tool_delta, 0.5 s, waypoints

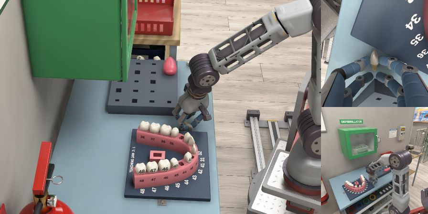R 114 1078 1356, -13 95 27, -87 2 -49, 13, tips 18 -14 147, 18 15 146, -18 10 145, -18 -10 145. Base. Camera 1100, 2 60 80, 100 -3 0

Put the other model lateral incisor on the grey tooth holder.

R505498500505499515487t500503499i500496499m500500499r500500500 B499500500
